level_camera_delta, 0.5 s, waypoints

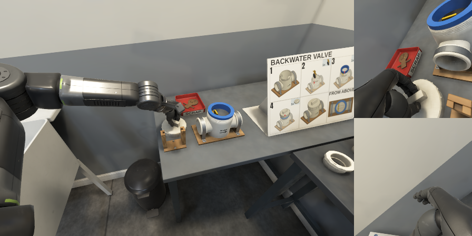R 556 83 112, 30 21 93, 95 1 -31, 96, tips 15 -12 123, 21 106 124, 4 106 125, -13 107 122, -28 104 102. L -37 424 440, 0 100 0, -50 0 -87, 10, tips 15 -34 124, 23 -59 125, 6 -59 125, -10 -40 60, -21 -40 55. Base. Head 18 33. Camera 465, -4 67 74, 100 5 0

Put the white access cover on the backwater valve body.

R500500500500500500500 L502449500500498500490t503472488i498515494m499512494r499498497l500498496 B500500500
